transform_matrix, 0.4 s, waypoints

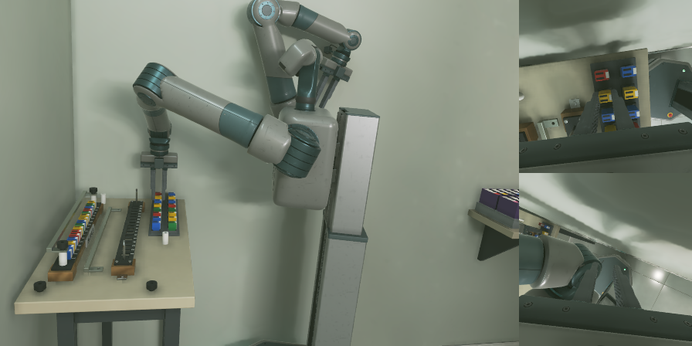R -7 -305 416, 33 -6 -94, -83 -49 -26, 30. L 551 -112 37, 1 -5 -100, -96 -28 0, 24. Base. Camera 106 1353 545, 5 -97 -25, -99 -8 9
right matrix: 0.452 -0.829 0.329 -0.007 -0.867 -0.495 -0.055 -0.305 0.209 -0.260 -0.943 0.416; gripper: 0.030
left matrix: 0.280 -0.960 0.011 0.551 -0.959 -0.280 -0.051 -0.112 0.052 0.004 -0.999 0.037; gripper: 0.024
base: 0.000 0.000 0.000

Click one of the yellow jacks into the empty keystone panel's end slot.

right matrix: 0.452 -0.829 0.329 -0.007 -0.867 -0.495 -0.056 -0.305 0.210 -0.260 -0.943 0.416
left matrix: 0.278 -0.960 0.025 0.553 -0.956 -0.280 -0.090 -0.109 0.093 0.001 -0.996 0.116; gripper: 0.000
base: 0.000 0.000 -0.001
